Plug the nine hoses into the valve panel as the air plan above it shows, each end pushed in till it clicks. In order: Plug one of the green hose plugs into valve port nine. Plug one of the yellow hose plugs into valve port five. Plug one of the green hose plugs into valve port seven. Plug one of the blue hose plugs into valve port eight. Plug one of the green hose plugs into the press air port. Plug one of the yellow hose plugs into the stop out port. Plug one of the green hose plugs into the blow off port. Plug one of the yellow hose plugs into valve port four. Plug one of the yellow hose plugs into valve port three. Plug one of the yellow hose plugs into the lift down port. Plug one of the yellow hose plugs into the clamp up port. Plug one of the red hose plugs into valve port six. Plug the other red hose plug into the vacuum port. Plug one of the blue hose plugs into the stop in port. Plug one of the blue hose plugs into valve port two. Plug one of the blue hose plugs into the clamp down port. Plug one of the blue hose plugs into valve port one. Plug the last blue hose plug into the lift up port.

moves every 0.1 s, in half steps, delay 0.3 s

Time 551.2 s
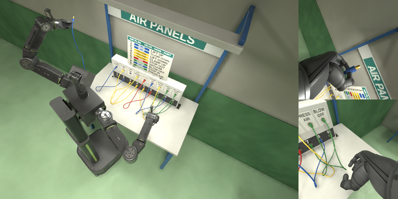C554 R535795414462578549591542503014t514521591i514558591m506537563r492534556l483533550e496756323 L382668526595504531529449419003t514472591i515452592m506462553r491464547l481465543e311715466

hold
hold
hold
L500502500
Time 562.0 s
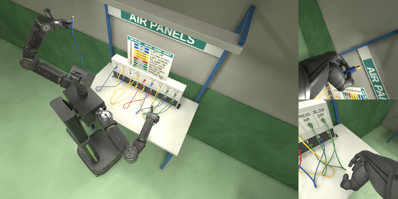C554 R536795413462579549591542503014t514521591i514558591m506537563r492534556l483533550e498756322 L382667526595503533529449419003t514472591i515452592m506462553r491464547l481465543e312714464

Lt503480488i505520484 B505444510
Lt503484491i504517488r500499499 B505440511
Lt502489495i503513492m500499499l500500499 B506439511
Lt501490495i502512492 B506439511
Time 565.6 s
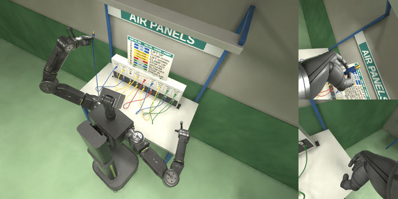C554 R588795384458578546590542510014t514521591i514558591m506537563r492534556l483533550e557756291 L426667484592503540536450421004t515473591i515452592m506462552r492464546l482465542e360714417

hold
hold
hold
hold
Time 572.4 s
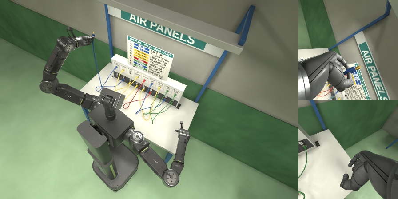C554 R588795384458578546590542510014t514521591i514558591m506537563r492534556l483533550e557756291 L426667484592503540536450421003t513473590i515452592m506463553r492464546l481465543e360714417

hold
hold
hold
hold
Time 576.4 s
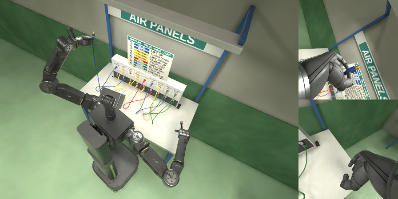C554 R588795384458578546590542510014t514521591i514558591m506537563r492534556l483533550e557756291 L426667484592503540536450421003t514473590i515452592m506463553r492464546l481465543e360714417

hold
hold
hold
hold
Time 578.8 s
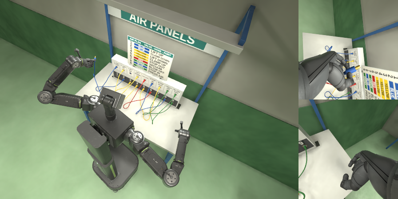C554 R588795384458578546590542510014t514521591i514558591m506537563r492534556l483533550e557756291 L416726493587517546541421453003t514472590i516452592m506463553r492464546l481465543e349740412

L449610542481502505500
L449612542481502505500
L450610543482502504500
L455612544482504504500
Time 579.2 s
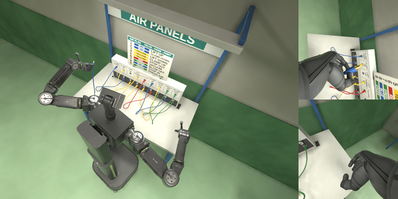C554 R588795384458578546590542510014t514521591i514558591m506537563r492534556l483533550e557756291 L408746500587525543542418461003t514472590i516452592m506463553r492464546l481465543e348746411

L462610547483504502500
L469610551483504502500
L478610556484504500500
L483608559485504498500
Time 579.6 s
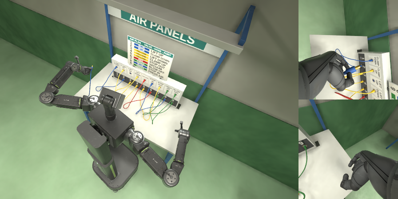C554 R588795384458578546590542510014t514521591i514558591m506537563r492534556l483533550e557756291 L400765507588530537542415469003t513472590i516452592m506463553r492464546l481465543e347749413

L486608561486504497500e507522573
L486608561484504496500e510530577
L486608561485504494500
L488606562487504495500
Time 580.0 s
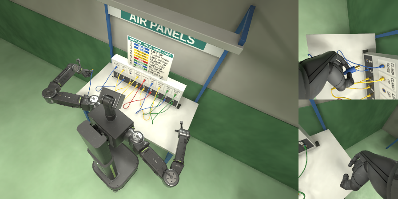C554 R588795384458578546590542510014t514521591i514558591m506537563r492534556l483533550e557756291 L396784516589532532540412476003t513472590i516452592m506463553r492464546l481465543e347751422

L494604561489506496500
L503600557490508497500
L519592552493510501500
L533586548496514503500
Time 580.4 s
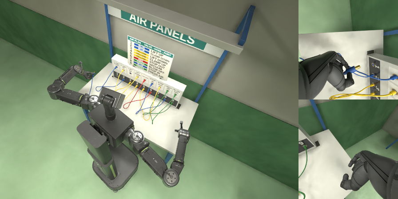C554 R588795385458578546590542510014t514521591i514558591m506537563r492534556l483533550e557756291 L394802526592530526535408482003t514472590i516452592m506463553r492464546l481465543e349757434

L544580543497516505500
L550576542499516506500
L554574539499516506500
L556570539499514506500
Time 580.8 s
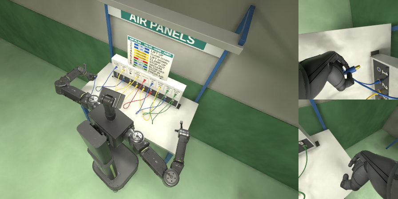C554 R588795385458578546590542510014t514521591i514558591m506537563r492534556l483533550e557756291 L397819535594531517533407484003t514472590i516452592m506463553r492464546l481465543e355760449

L561560534499512506500
L566546533500508504500
L572534527
L577522522501500503500
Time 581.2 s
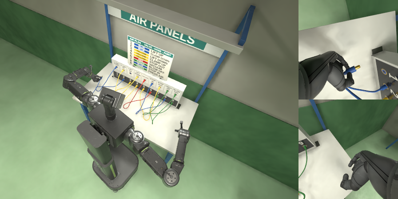C554 R588795385458578546590542510014t514521591i514558591m506537563r492534556l483533550e557756291 L407832541594533508534408482003t514472590i516452592m506463553r492464546l481465543e364761464

L578516521502496501500e538514530
L581514520e536516525
L577514518502496501500t504482490i504519486e536514525
L574510516t503487494i503515490m500499499l500500499
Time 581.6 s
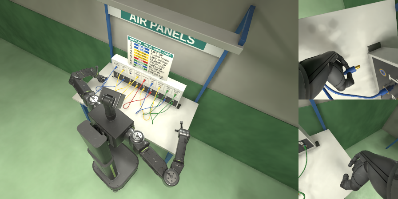C554 R588795385458578546590542510014t514521591i514558591m506537563r492534556l483533550e557756291 L419838546594535505535408481003t514472591i516452592m506463553r492464546l481465543e374763473

L567508512t503490496i503512492
L559504510i502512492
L545502505l501500500
L532502504
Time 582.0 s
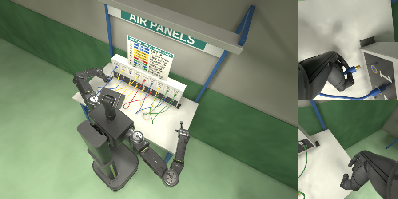C554 R588795385458578546590542510014t514521591i514558591m506537563r492534556l483533550e557756291 L432840550593535507536409481004t514473591i515452592m506462552r492464546l481465542e380765478

hold
L507500499
hold
hold
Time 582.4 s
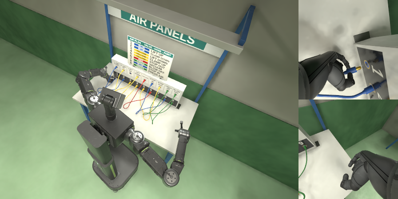C554 R588795385458578546590542510014t514521591i514558591m506537563r492534556l483533550e557756291 L439841551593535507536409481004t515474591i518452592m506462552r492464546l482465542e385766481

hold
hold
hold
L499496497
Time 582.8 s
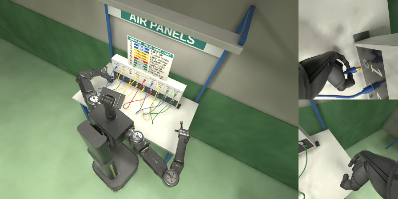C554 R588795385458578546590542510014t514521591i514558591m506537563r492534556l483533550e557756291 L440841551593535507536409481004t514474591i518452592m506462552r492464546l482465542e385766481

hold
Lt502488494m500501501l500500501
L501498498
hold
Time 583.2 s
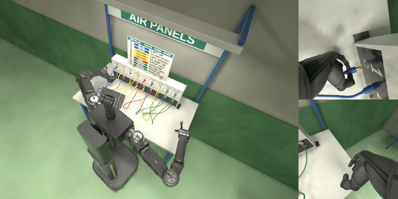C554 R588795385458578546590542510014t514521591i514558591m506537563r492534556l483533550e557756291 L440841551593535507536409481004t514474591i518452592m506462552r492464546l482465542e385766481

hold
hold
Li500511494
hold
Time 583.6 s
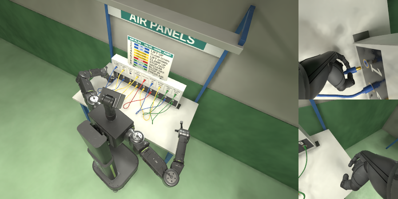C554 R588795385458578546590542510014t514521591i514558591m506537563r492534556l483533550e557756291 L440841551593535507536409481004t514474591i518452592m506463553r492464546l481465543e385766481

hold
hold
hold
hold
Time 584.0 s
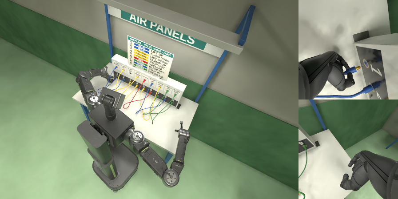C554 R588795385458578546590542510014t514521591i514558591m506537563r492534556l483533550e557756291 L440841551593535507536409481004t514473591i515452592m506463553r492464546l481465543e385766481

hold
hold
hold
hold
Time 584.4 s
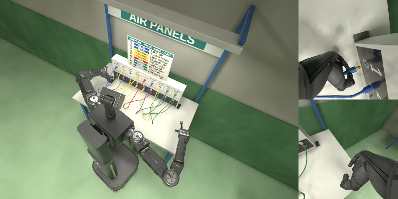C554 R588795385458578546590542510014t514521591i514558591m506537563r492534556l483533550e557756291 L440841551593535507536409481004t514473591i515452592m506463553r492464546l481465543e385766481

hold
hold
hold
hold
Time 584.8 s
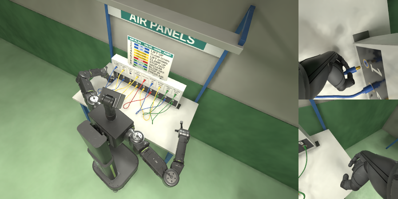C554 R588795385458578546590542510014t514521591i514558591m506537563r492534556l483533550e557756291 L440841551593535507536409481004t514473591i515452592m506463553r492464546l481465543e385766481

hold
hold
hold
L501502503
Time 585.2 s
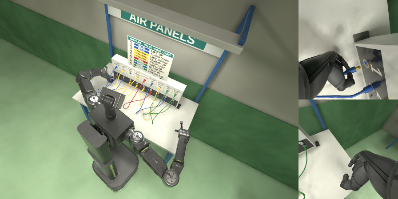C554 R588795385458578546590542510014t514521591i514558591m506537563r492534556l483533550e557756291 L440841551593535507536409481004t514473591i515452592m506463553r492464546l481465543e385766481

L503504506
L504506509
L506506510
L506504510
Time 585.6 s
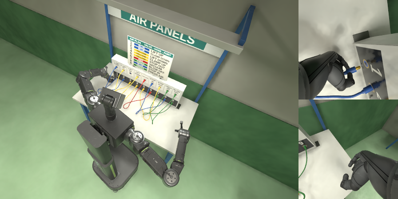C554 R588795385458578546590542510014t514521591i514558591m506537563r492534556l483533550e557756291 L440841551593535507536409481004t514473591i515452592m506463553r492464546l481465543e385766481

L506502510
L505500512
L505500512
L506500510
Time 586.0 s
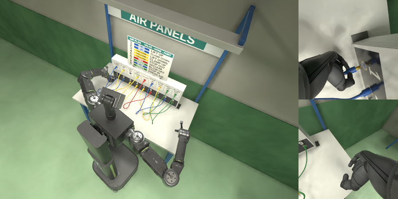C554 R588795385458578546590542510014t514521591i514558591m506537563r492534556l483533550e557756291 L441842553593535507536409481004t514473591i515452592m506463553r492464546l481465543e388767482

L505500507
L504498505
Lt502486493i503514492
L499498497t503484491i504516490
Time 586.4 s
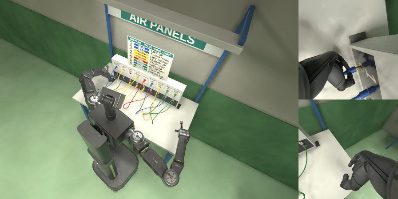C554 R588795385458578546590542510014t514521591i514558591m506537563r492534556l483533550e557756291 L442842555593535507536409481004t514473591i515452592m506463553r492464546l481465543e390768484

Lt503483491i504517489
hold
hold
hold
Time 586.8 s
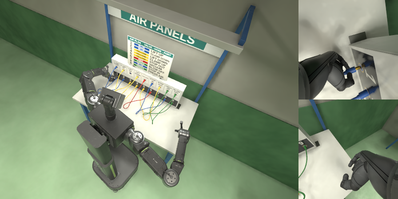C554 R588795385458578546590542510014t514521591i514558591m506537563r492534556l483533550e557756291 L442842555593535507536409481003t514473591i515452592m506463553r492464546l481465543e391769484

hold
Lt502485493i503514491
Lt502488494i502511493
L498498495
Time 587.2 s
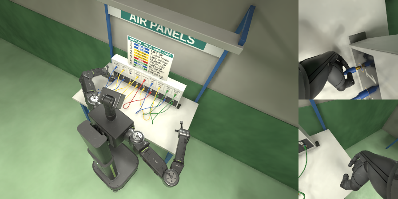C554 R588795385458578546590542510014t514521591i514558591m506537563r492534556l483533550e557756291 L442842555593535507536409481003t514473591i515452592m506463553r492464546l481465543e391768484

L497496494t502487494i501513492
L498494495i497512493
L499494497i498511493e495506497
L502494501i501512493
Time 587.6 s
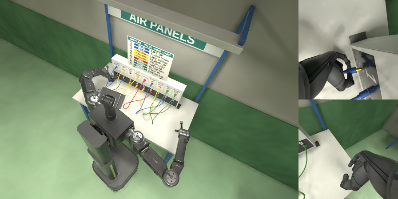C554 R588795385458578546590542510014t514521591i514558591m506537563r492534556l483533550e557756291 L442842555593535507536409481003t513473591i521453592m506463553r492463546l481465543e390768483

L503496504
L505498507
L507498508
Lt503486493i503513492
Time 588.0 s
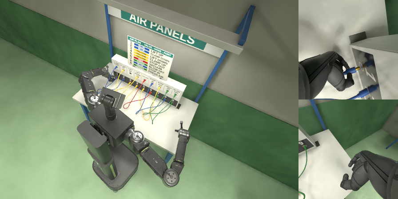C554 R588795385458578546590542510014t514521591i514558591m506537563r492534556l483533550e557756291 L442842555593536507536409481004t513473591i515452592m506463553r492463546l481465543e389769483

L499498497t504484492i503515491
Lt504483491i503516490
hold
hold
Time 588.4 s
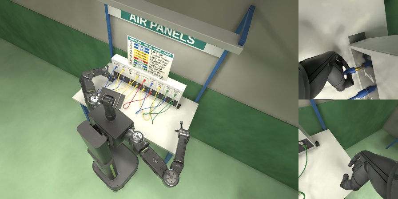C554 R588795384458578546590542510014t514521591i514558591m506537563r492534556l483533550e557756291 L442842556593535507536409481003t512473591i515452592m506463553r492463546l481465543e391769483

Li503516489
hold
Lt503485492i502514491
Lt503487494i503513493
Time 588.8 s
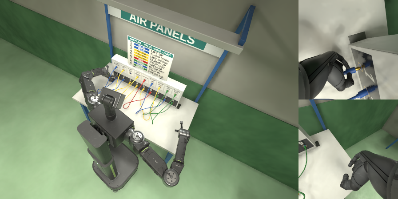C554 R588795385458578546590542510014t514521591i514558591m506537563r492534556l483533550e557756291 L442842555593535507536409481003t513473591i516452592m506463553r492463546l481465543e390769483

L499498497i502512493
L497498494t503486493i503514492
L494498494t503488494i503512493
L492498498
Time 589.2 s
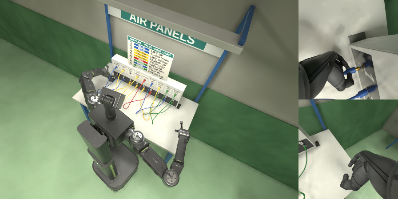C554 R588795385458578546590542510014t514521591i514558591m506537563r492534556l483533550e557756291 L442842555593535507536409481003t513473591i515452592m506463553r492463546l481465543e390769483

L494496503i503512493
L497498505
L503498506
L505498507
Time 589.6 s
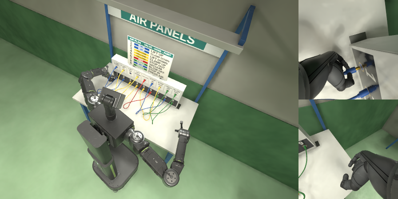C554 R588795385458578546590542510014t514521591i514558591m506537563r492534556l483533550e557756291 L441842555593535507536409481003t514473591i515452592m506463553r492463546l481465543e389769483

L505498507t503487494
Lt503485492i503515491
Lt504482491i504517489
L504498505t504480489i504518487
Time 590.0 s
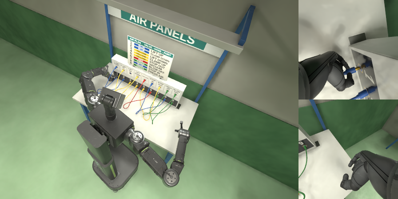C554 R588795385458578546590542510014t514521591i514558591m506537563r492534556l483533550e557756291 L441841556593536507536409481003t513473591i515452592m506463553r492463546l481465543e390769483

Lt505478487i505520485
Lt505476485i505522483
hold
L503498502
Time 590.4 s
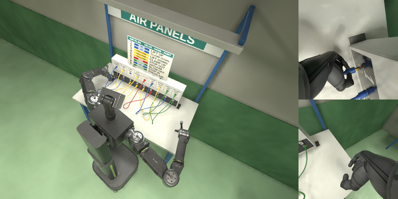C554 R588795384458578546590542510014t514521591i514558591m506537563r492534556l483533550e557756291 L441841556593536507536409481003t512473591i515452592m506463553r492463546l481465543e391770483

L500498500
L497498496
L497498494
L497496494
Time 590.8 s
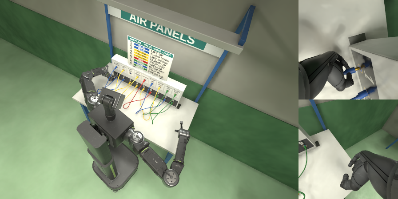C554 R588795384458578546590542510014t514521591i514558591m506537563r492534556l483533550e557756291 L441841556593536507536409481003t512472591i515452593m506463553r492463546l481465543e391770483

L497494496t505479487i505520485
L499494502t504483491i503517489m500499499l500500499
L503496506t503488493i503513492
L506498510
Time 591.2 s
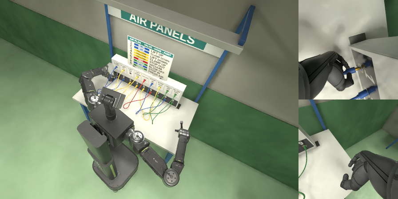C554 R588795385458578546590542510014t514521591i514558591m506537563r492534556l483533550e557756291 L441841556593535507536409481003t513472591i515452593m506463553r492463546l481465543e390769483

L508498511l501500500
Lt503486493m500500501
Lt504484492i503515490
Lt505482491i504517489l500500501
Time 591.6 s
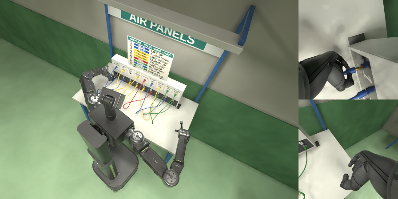C554 R588795385458578546590542510014t514521591i514558591m506537563r492534556l483533550e557756291 L441841557593535507536409481004t513473591i515452593m506462552r492464546l481465542e391770483

Lt505480489i504519487
Lt506478487i505521485
Lt506476484i506523482
hold
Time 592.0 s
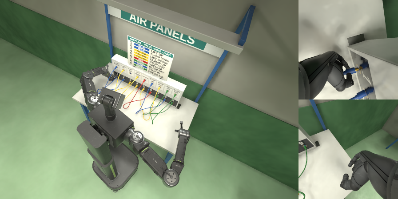C554 R588795385458578546590542510014t514521591i514558591m506537563r492534556l483533550e557756291 L441841557593535507536409481004t512473591i515452593m505462553r492464546l482465542e392770484

hold
hold
hold
hold
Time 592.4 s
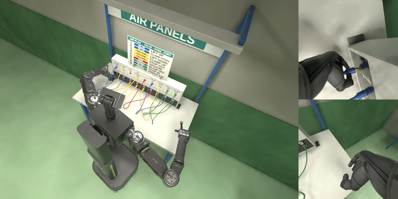C554 R588795384458578546590542510014t514521591i514558591m506537563r492534556l483533550e557756291 L442841557593536507536409481004t512473591i515452593m505462553r492464546l481464543e392770484

hold
hold
hold
hold
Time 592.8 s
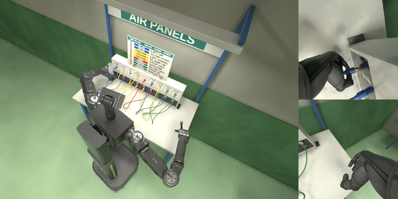C554 R588795384458578546590542510014t514521591i514558591m506537563r492534556l483533550e557756291 L442841557593535507536409481004t512473591i515452593m505462553r492464546l481464543e392770484

hold
hold
hold
hold
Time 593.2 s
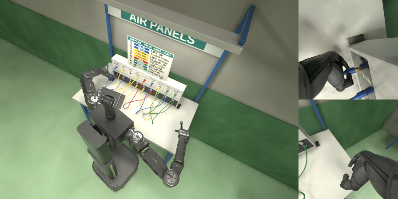C554 R588795384458578546590542510014t514521591i514558591m506537563r492534556l483533550e557756291 L442841557593535507536409481003t512473591i515452593m505462553r492464546l481464543e392770484

hold
hold
hold
hold
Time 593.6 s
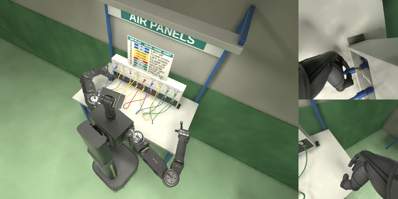C554 R588795384458578546590542510014t514521591i514558591m506537563r492534556l483533550e557756291 L442841557593535507536409481003t512473591i515452593m505462553r492464546l481464543e392770484

L504496505
L504494505
L506492506
L507494508
